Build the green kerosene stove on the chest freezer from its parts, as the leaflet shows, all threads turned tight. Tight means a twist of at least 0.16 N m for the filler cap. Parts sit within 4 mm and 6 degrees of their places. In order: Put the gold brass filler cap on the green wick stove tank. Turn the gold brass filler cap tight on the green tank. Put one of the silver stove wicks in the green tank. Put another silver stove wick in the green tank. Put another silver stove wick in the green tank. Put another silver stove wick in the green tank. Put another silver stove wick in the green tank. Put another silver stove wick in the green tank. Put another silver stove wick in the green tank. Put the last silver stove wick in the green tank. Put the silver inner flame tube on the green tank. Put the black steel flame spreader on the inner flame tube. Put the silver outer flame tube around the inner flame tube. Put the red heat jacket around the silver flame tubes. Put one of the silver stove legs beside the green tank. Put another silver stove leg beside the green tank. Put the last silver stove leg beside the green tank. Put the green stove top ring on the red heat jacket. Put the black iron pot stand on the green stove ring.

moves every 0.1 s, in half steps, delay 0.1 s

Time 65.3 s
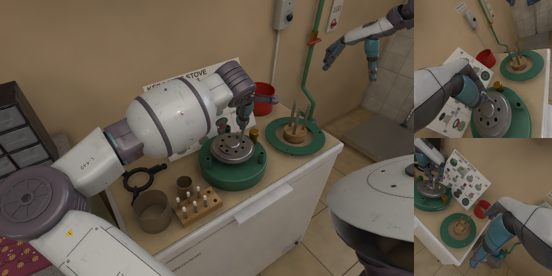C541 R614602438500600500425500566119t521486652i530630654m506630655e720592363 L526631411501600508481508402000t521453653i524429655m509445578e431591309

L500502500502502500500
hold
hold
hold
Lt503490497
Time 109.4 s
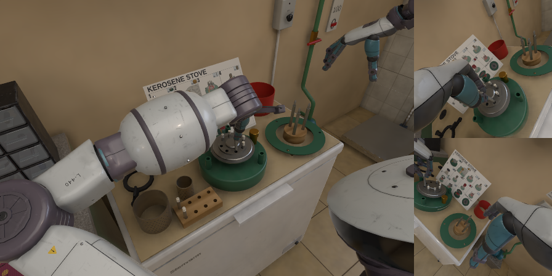C541 R614601438500600500425500566119t521486652i530630654m506630655e720592363 L519632400500600509507509401000t522453653i525429655m509444579e427590301

L498514500
L500520498
L500528498
L500540500e496516503
L500548502e499518506
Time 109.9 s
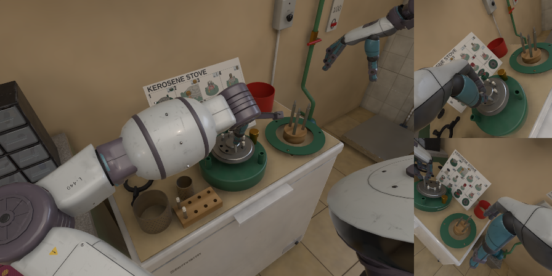C541 R614601438500600500425500566119t521486652i530630654m506630655e720592363 L519637399500600509507509401000t522453653i525429655m509444579e426592301

L500546500e499516504
L500536500
L498524500
L498516500
hold
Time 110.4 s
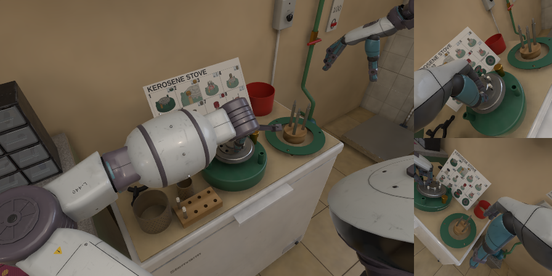C541 R614601438500600500425500566119t521486652i530630654m506630655e720592363 L519645400500600509506509401000t523453653i525429655m509444579e426596302

hold
hold
Lt502492497i501508497
Lt500497499i500503499
L496498501t500501500i500499500
hold
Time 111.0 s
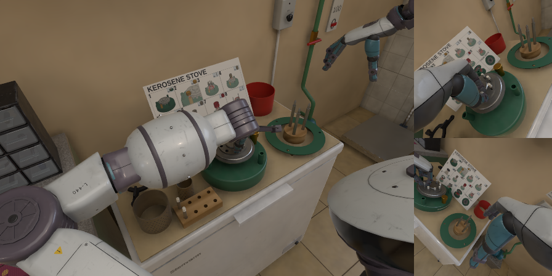C541 R614602438500600500425500566119t521486652i530630654m506630655e720592363 L519646400500600509506509401000t523453653i525429655m509444579e425597302

Lt500501500
Li500499500
L500498500t500503500i500497500
Lt499507500i499494500m500501504
Lt499507500m500500507
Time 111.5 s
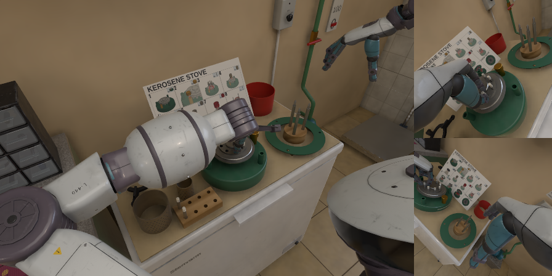C541 R614602438500600500425500566119t521486652i530630654m506630655e720592363 L519646400500600509507509401001t523456653i525425655m509444579e425597302

Lt499504500i499498500m500500507
Lm500500503
L500492500m500502505
L500478498m500502505
L495452495
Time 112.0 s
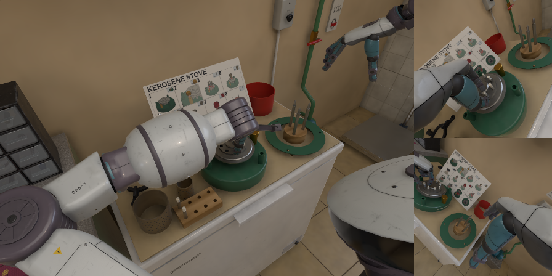C541 R614602438500600500425500566119t521486652i530630654m506630655e720592363 L519644400500600509506509401007t522462653i524422655m509446588e425596302

L487426490500502500500m500500503e501464476
L468426472500504500500m500499502
L441452449
L421488434498504500500
L416512432e456534393
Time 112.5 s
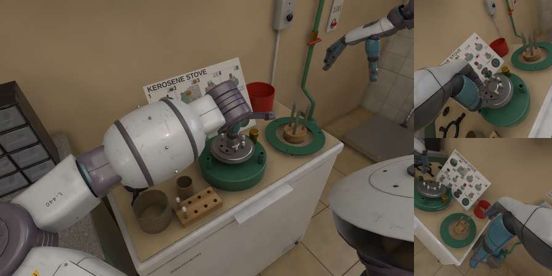C541 R614602438500600500425500566119t521486652i530630654m506630655e720592363 L511631392499600510505510401007t522462653i524422655m509446592e423592292

L425526439500504500500e464536398
L436532446e471534405
L443534451498504500500
L443536453
L443538453498504500500
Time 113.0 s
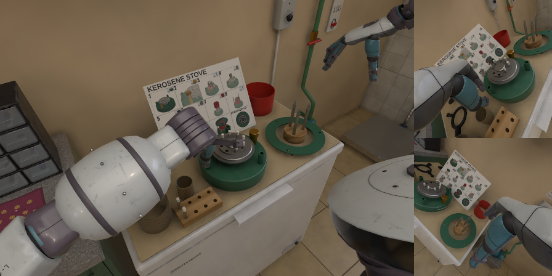C541 R614601438500600500425500566119t521486652i530630654m506630655e720592363 L494638378500600509501509400007t522462653i524422655m509446593e414601267

L444536455
L445536453
L446536455500502500500e496532410
L443538453e502528407
L443536453500504500500
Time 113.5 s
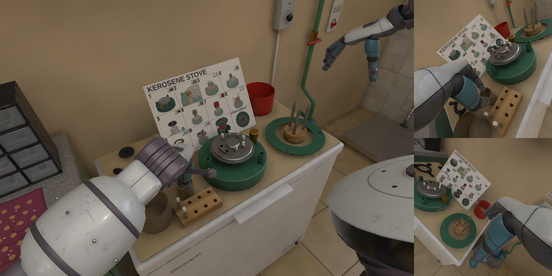C541 R614602438500600500425500566119t521486652i530630654m506630655e720593363 L480647366500600509499509400007t522462653i524422655m509446593e411611246

L455540464
L475548479
L493548495498500500500
L500540500
L500524502
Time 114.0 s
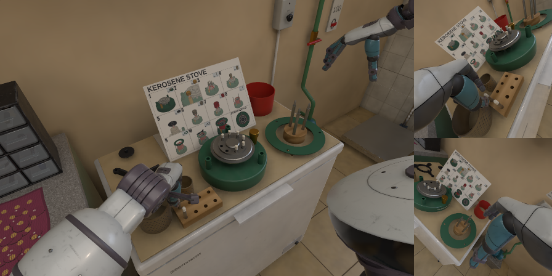C541 R614601438500600500425500566119t521486652i530630654m506630655e720593363 L472658360500600509498509400007t522462653i524422655m509446593e412617231

L500512500
hold
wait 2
L500500500t500498500i500502500
L500502500t499495500i500505500
hold
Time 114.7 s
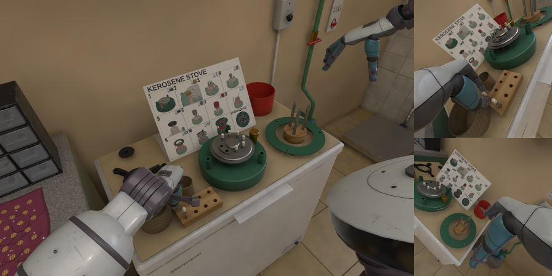C541 R614602438500600500425500566119t521486652i530630654m506630655e720592363 L472660360500600509498509400006t522461653i524423655m509446593e412618231

L500502500t500495500i501505500
L500502500t500495500i501505500
Lt500495500i501505500
L500502500t500498499i500503499
Lt501494498i501507498m500500498
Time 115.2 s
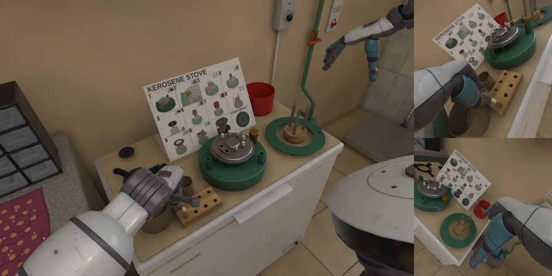C541 R614602438500600500425500566119t521486652i530630654m506630655e720592363 L472660360500600509498509400000t521455654i524429656m509446593e412619231

Lt501490496i501510496m500501496
Lt502489496i502511496
Lt502488496i502512496m500500496
L500492500m500500496
L500476500m500500496
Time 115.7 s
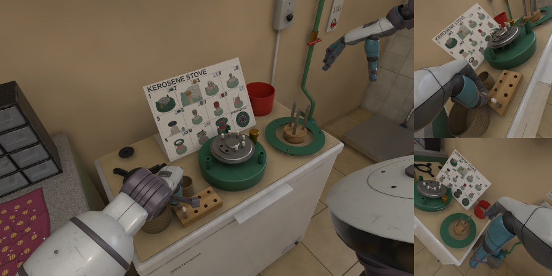C541 R614602438500600500425500566119t521486652i530630654m506630655e720592363 L472661360500600509498509400000t521454653i524430655m509447588e412619231

L502452502m500500496
L507426509e498472518
L515406518m500500496e499458538
L522394529e499448557
L532396542500496500500
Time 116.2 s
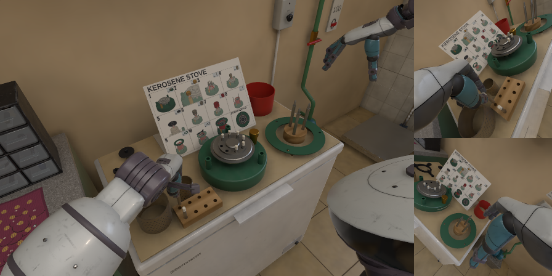C541 R614601438500600500425500566119t521486652i530630654m506630655e720592363 L473647361500600509498509400000t521454653i524430655m509446582e412614234

L542404557500490500500m500499498
L554428570500480500500
L561452579500468500500e520430633
L568478588500462500500e531428641
L571496594500458502500
